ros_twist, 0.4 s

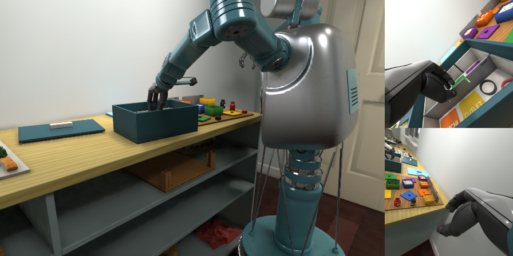R 499 -372 1042, -5 32 -95, 81 57 15, 48, tips 15 15 124, 21 78 126, 4 78 125. L 430 429 875, 18 -1 -98, -97 18 -18, 11, tips 15 -35 124, 23 -61 125, 6 -61 126. Base. Camera -266 1022 1068, 63 -73 -27, -75 -66 2

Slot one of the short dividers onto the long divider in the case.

right_twist: {linear: {x: 0.000, y: 0.000, z: 0.000}, angular: {x: 0.00, y: 0.00, z: 0.00}}
right_gripper: {position: 0.048}
right_thumb: {thumb_x: 0.000, thumb_y: 0.000, thumb_z: 0.000}
right_index: {index_x: 0.000, index_y: 0.000, index_z: 0.000}
right_middle: {middle_x: 0.000, middle_y: 0.000, middle_z: 0.000}
left_twist: {linear: {x: 0.026, y: -0.051, z: 0.146}, angular: {x: 0.00, y: 0.01, z: 0.00}}
left_gripper: {position: 0.015}
left_thumb: {thumb_x: 0.000, thumb_y: 0.000, thumb_z: 0.000}
left_index: {index_x: 0.002, index_y: 0.006, index_z: 0.000}
left_middle: {middle_x: 0.000, middle_y: 0.000, middle_z: 0.000}
cmd_vel: {linear: {x: 0.000, y: 0.000}, angular: {z: 0.000}}
